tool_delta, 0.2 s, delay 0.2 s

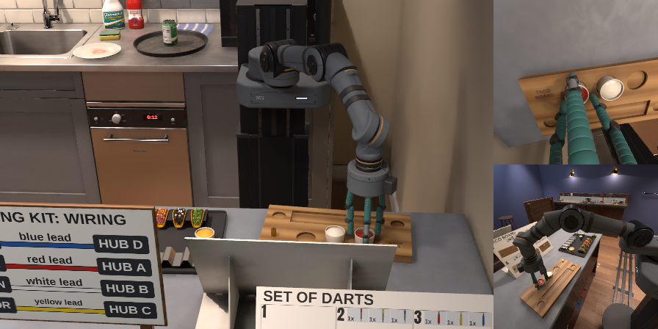R 274 989 1434, 1 100 0, -91 1 -42, 64. Base. Camera 1917, -1 48 88, 100 3 0

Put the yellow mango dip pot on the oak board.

R474545468500500500505
